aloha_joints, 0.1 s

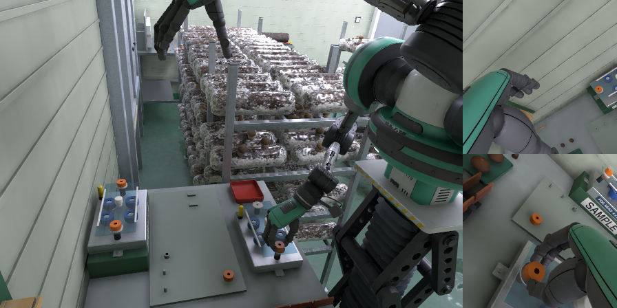R joints -9 29 -46 127 -15 -74 52, 292 -59 84, 0 2 -100, 100 6 0, 19, tips 14 29 124, 24 64 125, 7 63 125, -10 42 57, -22 41 51. L joints 121 5 -86 61 -97 91 -124, 532 -51 606, 0 0 -100, -100 0 0, 96, tips 15 12 123, 21 -106 124, 4 -106 125, -13 -107 122, -28 -104 102. Torso joints 448. Base. Camera 603 526 720, -22 -85 -48, -97 22 6
[2.112, 0.094, -1.496, 1.071, -1.694, 1.580, -2.170, 1.00, 0.015, 0.012, 0.123, 0.021, -0.106, 0.124, 0.004, -0.106, 0.125, -0.013, -0.107, 0.122, -0.028, -0.104, 0.102, -0.156, 0.508, -0.807, 2.209, -0.268, -1.295, 0.916, 0.20, 0.014, 0.029, 0.124, 0.024, 0.064, 0.125, 0.007, 0.063, 0.125, -0.010, 0.042, 0.057, -0.022, 0.041, 0.051, 0.448, 0.000, 0.000, 0.000]

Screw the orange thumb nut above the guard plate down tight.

[2.110, 0.091, -1.497, 1.065, -1.695, 1.577, -2.173, 1.00, 0.015, 0.012, 0.123, 0.021, -0.106, 0.124, 0.004, -0.106, 0.125, -0.013, -0.107, 0.122, -0.028, -0.104, 0.102, -0.194, 0.244, -0.802, 2.099, -0.582, -1.578, 1.223, 0.05, 0.017, 0.043, 0.120, 0.023, 0.058, 0.123, 0.006, 0.058, 0.123, -0.011, 0.042, 0.057, -0.022, 0.042, 0.051, 0.449, 0.000, 0.000, 0.000]
